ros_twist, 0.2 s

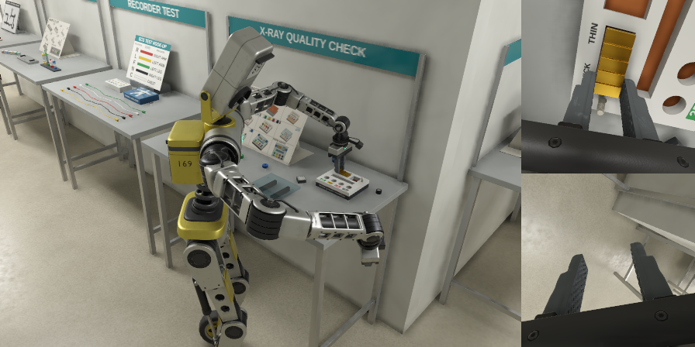R 498 -306 126, 17 50 -85, 0 86 50, 45. L 516 355 58, 6 2 -100, -69 -72 -6, 26. Base. Camera 190 -1338 984, -1 87 -49, 100 1 0

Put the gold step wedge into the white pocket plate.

right_twist: {linear: {x: 0.000, y: 0.000, z: 0.000}, angular: {x: 0.00, y: 0.00, z: 0.00}}
right_gripper: {position: 0.045}
left_twist: {linear: {x: 0.007, y: 0.002, z: -0.014}, angular: {x: -0.11, y: 0.19, z: 0.01}}
left_gripper: {position: 0.000}
cmd_vel: {linear: {x: 0.000, y: 0.000}, angular: {z: 0.00}}
